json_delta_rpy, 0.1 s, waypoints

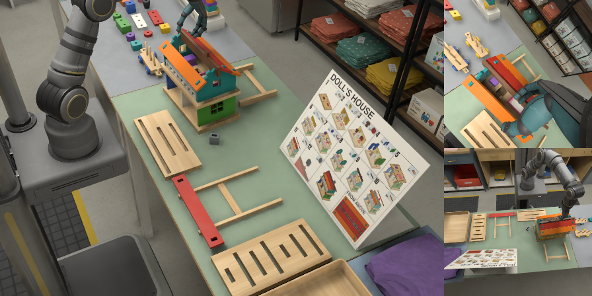R 480 165 300, -57 -3 -82, 82 6 -57, 48, tips 12 9 104, 20 69 105, 5 70 105. Base. Camera -18 -1075 1103, 32 64 -70, 90 -45 0

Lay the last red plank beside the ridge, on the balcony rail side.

{"arm": {"rotation": {"roll": 0.0, "pitch": 0.1, "yaw": 0.0}, "grip": 0.60, "thumb": {"thumb_x": -0.2, "thumb_y": 0.0, "thumb_z": -0.1}, "index": {"index_x": 0.0, "index_y": 0.2, "index_z": 0.0}, "middle": {"middle_x": 0.0, "middle_y": 0.2, "middle_z": 0.0}}, "base": {"forward": -51.8, "left": -0.6, "turn_left": 0.0}}
